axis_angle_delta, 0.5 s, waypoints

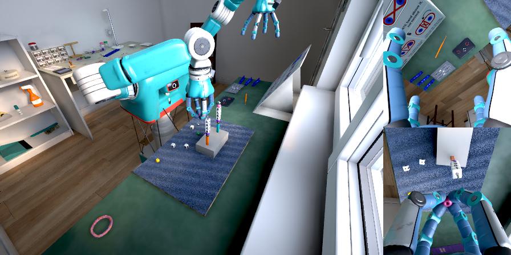R 501 -282 200, 0 0 -100, 78 -62 0, 9, tips 0 -11 123, 12 0 123, 0 11 123, -11 0 123. L 521 162 369, 0 0 -100, 0 -100 0, 126, tips 0 73 123, 73 0 123, 0 -73 123, -73 0 123. Base. Camera 767 -692 514, -48 64 -60, 82 57 -5

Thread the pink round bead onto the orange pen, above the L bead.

right position: 1.1 3.0 1.7; rotation: 0.00 0.03 1.00 11.2; gripper: 0.0; thumb: 0.0 0.7 -0.4; index: -1.1 0.0 -0.6; middle: 0.0 -1.2 -0.6; ring: 1.2 0.0 -0.6
left position: 0.0 0.0 0.0; rotation: 0.53 -0.80 -0.27 0.2
